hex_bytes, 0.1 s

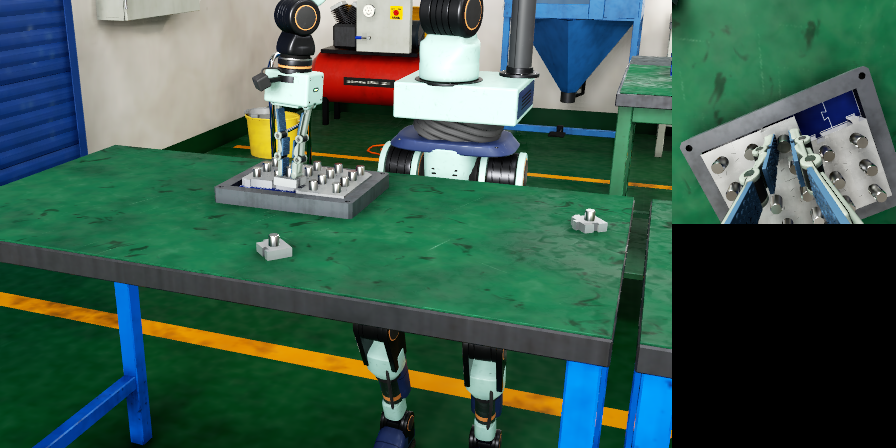R -90 403 1490, -7 100 -3, -87 -5 49, 17. Base. Camera 480, 0 33 94, 100 0 0

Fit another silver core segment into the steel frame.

8007FF80D800800800FFF800800800
